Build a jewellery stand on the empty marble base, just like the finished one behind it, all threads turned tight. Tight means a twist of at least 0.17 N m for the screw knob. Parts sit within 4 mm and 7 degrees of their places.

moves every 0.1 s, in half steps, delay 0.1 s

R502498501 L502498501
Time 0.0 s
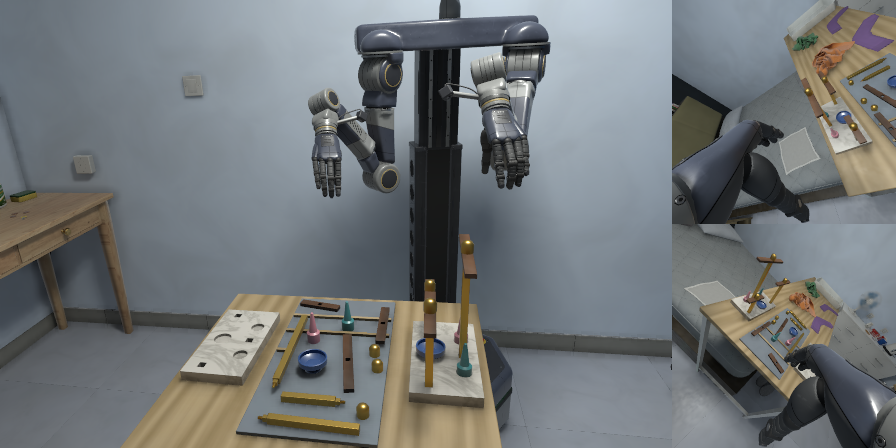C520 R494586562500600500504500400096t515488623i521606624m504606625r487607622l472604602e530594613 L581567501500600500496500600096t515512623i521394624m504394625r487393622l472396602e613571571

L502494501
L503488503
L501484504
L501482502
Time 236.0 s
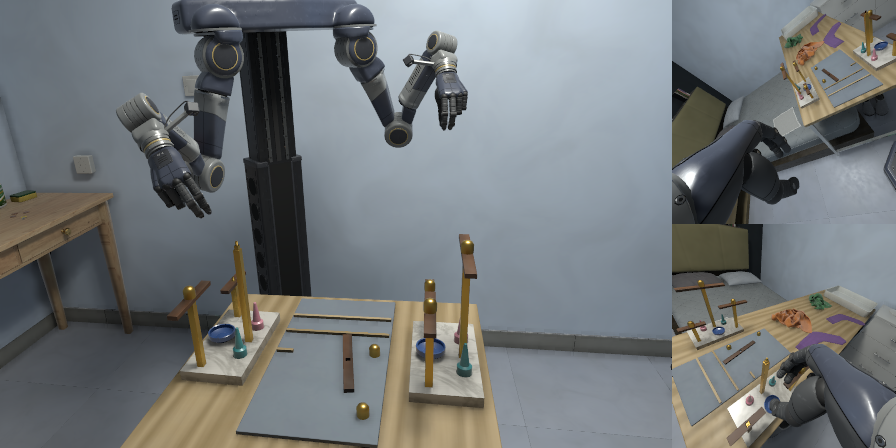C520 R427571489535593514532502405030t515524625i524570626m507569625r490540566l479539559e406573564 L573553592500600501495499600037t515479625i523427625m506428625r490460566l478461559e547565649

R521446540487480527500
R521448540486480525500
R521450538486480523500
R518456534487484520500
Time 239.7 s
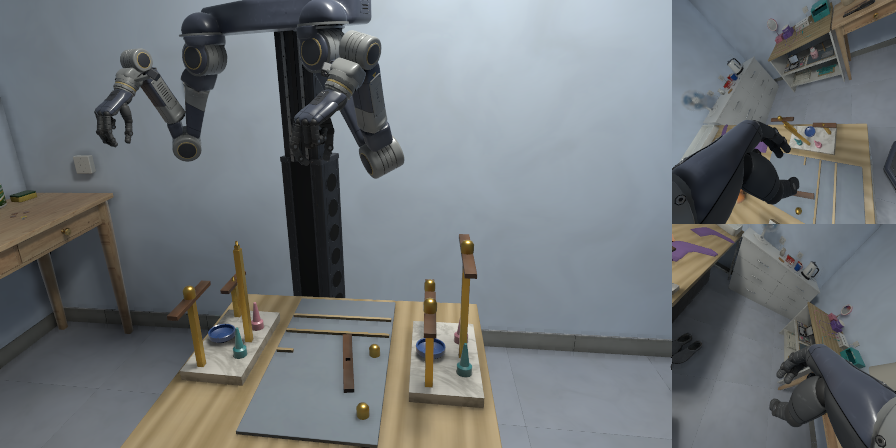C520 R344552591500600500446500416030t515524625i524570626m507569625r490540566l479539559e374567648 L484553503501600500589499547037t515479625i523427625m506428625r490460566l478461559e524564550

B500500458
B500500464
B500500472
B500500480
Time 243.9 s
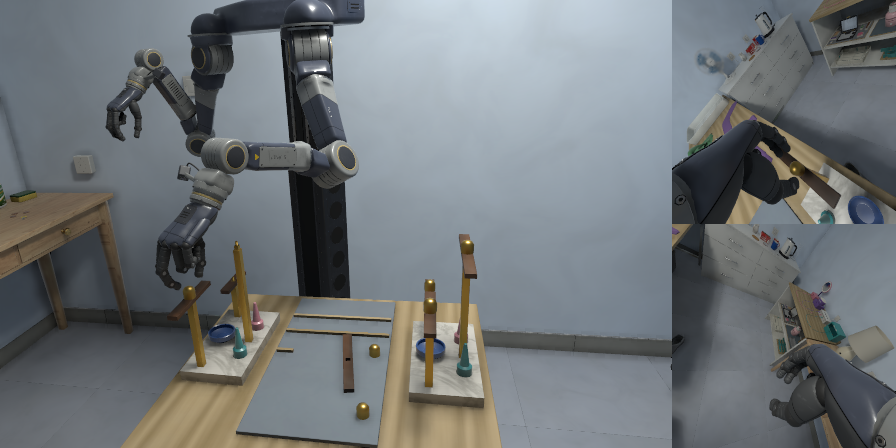C520 R341552611500600500432500427030t515524625i524570626m507569625r490540566l479539559e380567662 L425597453500600500562500578038t515479625i523426626m506427625r490460566l478461559e495563527

L502522501
L501518502
L502514501
L502508501
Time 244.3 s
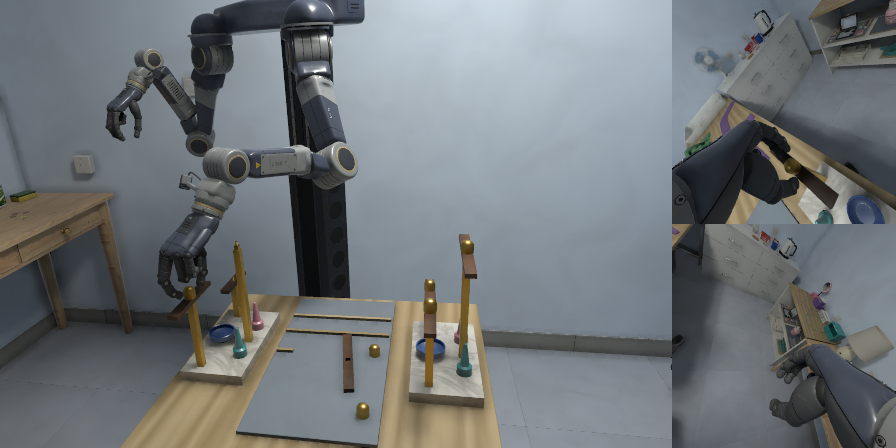C520 R341552611500600500432500427030t515524625i524570626m507569625r490540566l479539559e380567662 L425601453500600500562500578038t515479625i523426626m506427625r490460566l478461559e495564528

hold
hold
L501498502
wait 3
L501498502
hold
hold
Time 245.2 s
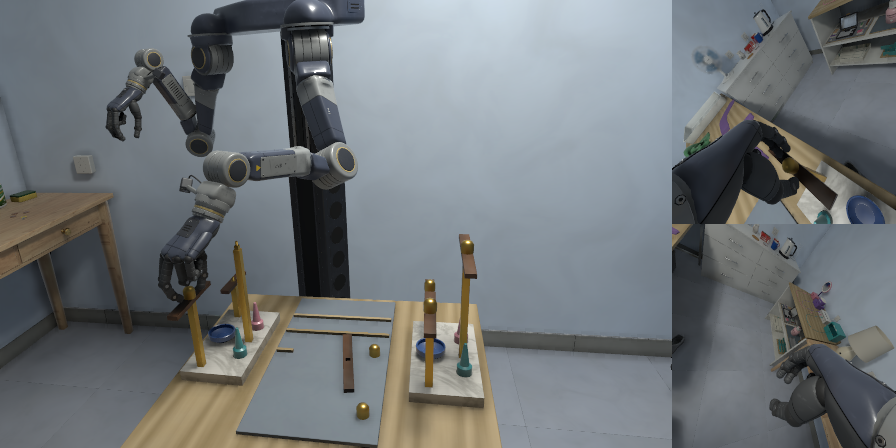C520 R341552611500600500432500427030t515524625i524570626m507569625r490540566l479539559e380567662 L425602453500600500562500578038t515479625i523426626m506427625r490460566l478461559e495564528

Lt500495500i500505500m500504500
Lt500494500m500505500
Lt500494500i500505500m500505500
Lt500495500i500505500m500505500
Lt500495500i500505500m500505500
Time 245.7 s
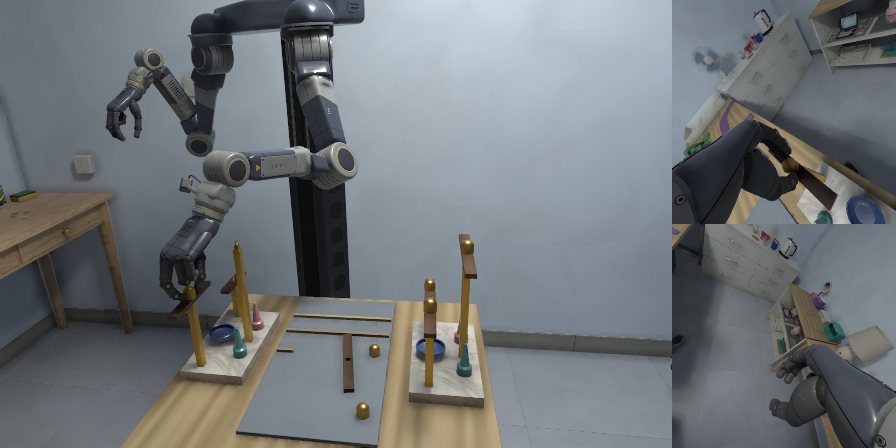C520 R341552611500600500432500427030t515524625i524570626m507569625r490540566l479539559e380567662 L425602453500600500562500578026t515473625i523432626m506432625r490460566l478461559e495564528

Lt500495500i500506500m500505500
Lt500495500i500506500m500505500
Lt500500499i500501500m500505500
Lt500497499i500502499m500501500
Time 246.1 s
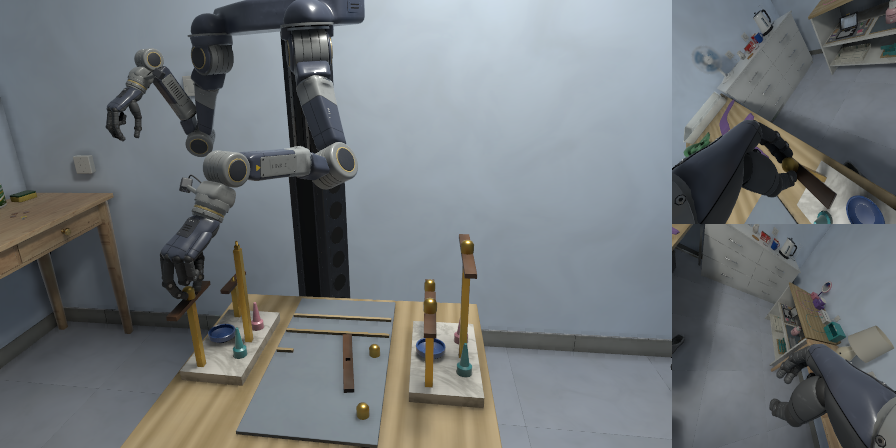C520 R341552611500600500432500427030t515524625i524570626m507569625r490540566l479539559e380567662 L425602453500600500562500578018t515470625i524437626m506438626r490460566l478461559e495564528

Lt500492498i500504499m500501499
L499498504t501490498i500505499m500501499r500500497l501500497
L497498505m500502499
L499498504m500503499r500500497
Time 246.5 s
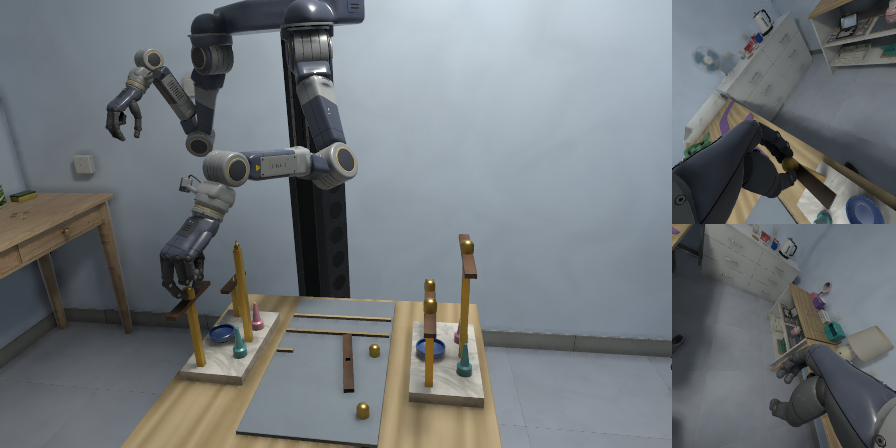C520 R341552611500600500432500427030t515524625i524570626m507569625r490540566l479539559e380567662 L425602453500600500562500578016t515469625i525437626m506438625r491460563l479461557e495564529

Lr500500497l500500498
Ll500500498
Lr500499497l500500498
Lt501494499i499504499r500499499
Lt500498500i500501500m500501500r500500501l500500501
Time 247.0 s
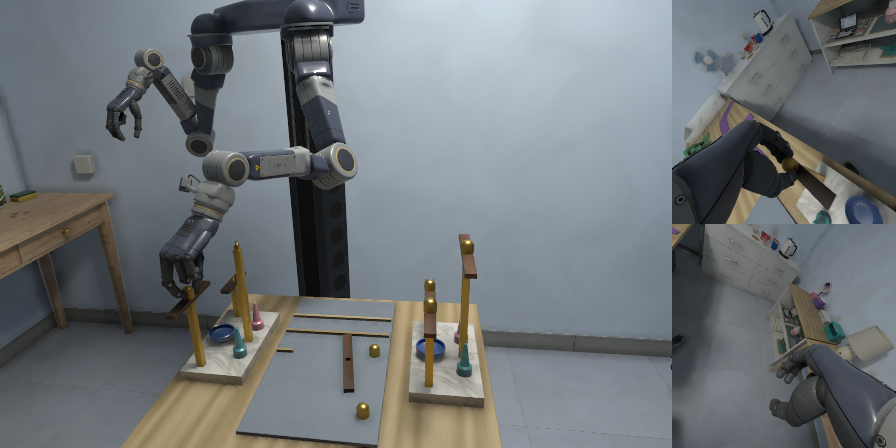C520 R341552611500600500432500427030t515524625i524570626m507569625r490540566l479539559e380567662 L425602454500600500562500578016t515469625i525437626m506438625r491460560l479460554e495564529

Lt500501500i500499500m500499500
L501500502t500502500i500498500m500498500
L501500502500494500500t500503500i500496500m500496500
L501500502500460500500t500504500i500495500m500495500
L501498502500430500500r500500502l500500502
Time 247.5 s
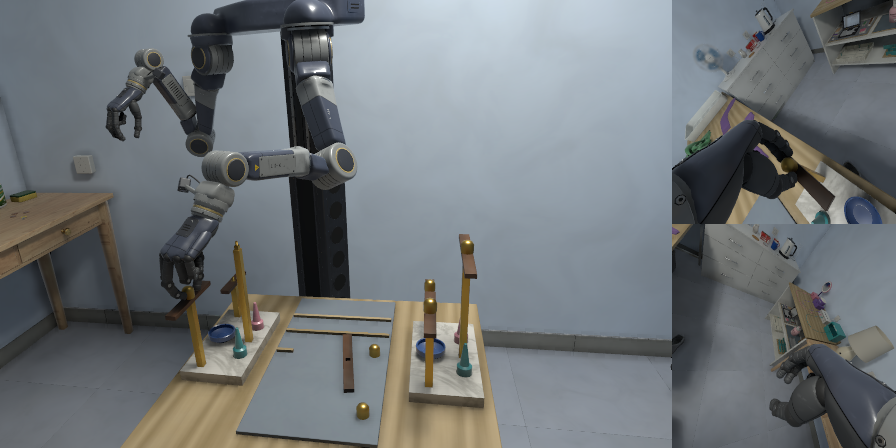C520 R341552611500600500432500427030t515524625i524570626m507569625r490540566l479539559e380567662 L425602454500600500552499586025t515473625i525433626m506434626r491460561l479461555e493565530

L501498502498448501500t500502499i499498499
L501498502498480501500
L502498501r499500502l500500502
hold
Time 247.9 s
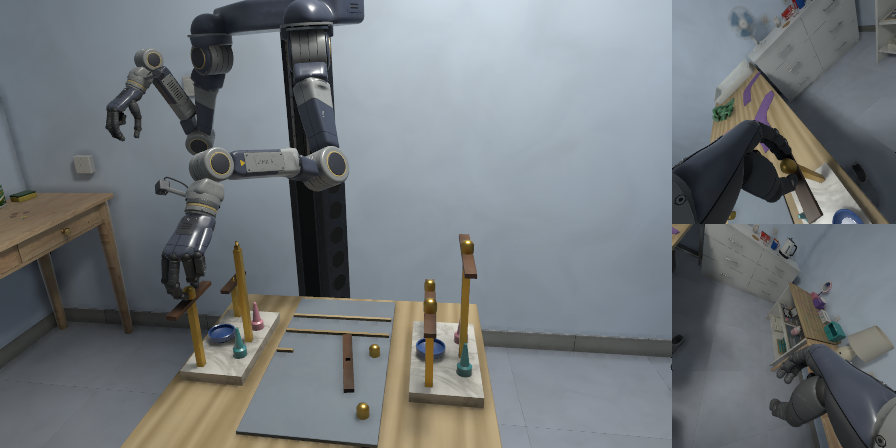C520 R341552612500600500432500427030t515524625i524570626m507569625r490540566l479539559e380567662 L425602454500600500530500595028t515475624i524431625m506432626r490460563l478461558e490566531

Lr500500502
Li500501500r500500502l501500501
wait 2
Lt500496500i500504500m500506500
hold
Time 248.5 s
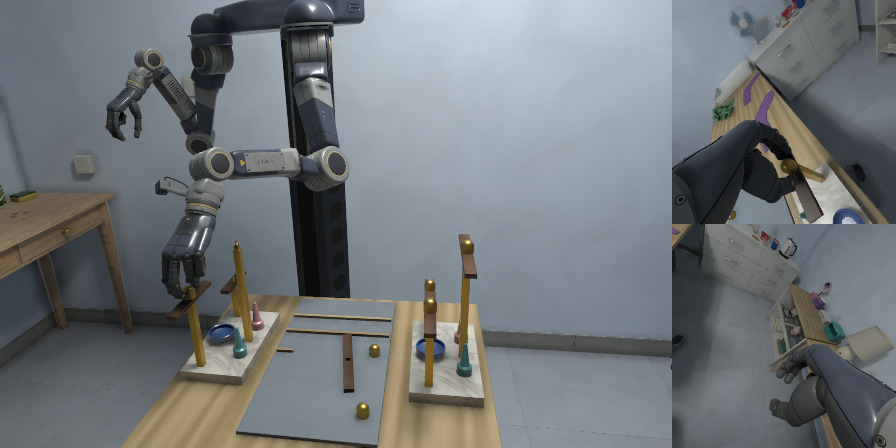C520 R341552611500600500432500427030t515524625i524570626m507569625r490540566l479539559e380567662 L425602454500600500530500595028t515475624i524432625m506432626r490460566l479461560e490566531

L502500501t500496500i500504500m500506499
Lt500496500i500504500m500506499
Lt500501500i500504500m500501500
Li500504500
